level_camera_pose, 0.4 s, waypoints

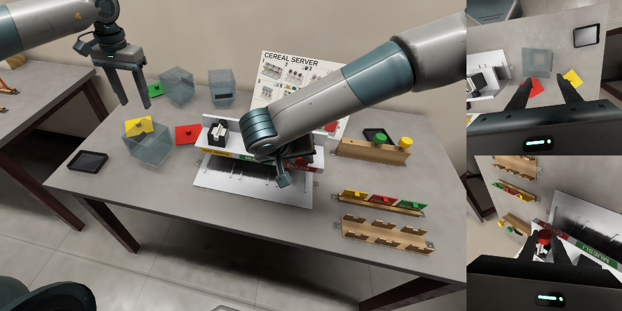R 191 475 406, 54 75 38, -84 50 21, 34. L -298 406 578, 0 100 0, -97 0 23, 66. Base. Camera 640, 0 75 66, 100 0 0
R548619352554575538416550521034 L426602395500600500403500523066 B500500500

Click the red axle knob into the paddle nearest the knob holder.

R548619355553575539415549521000
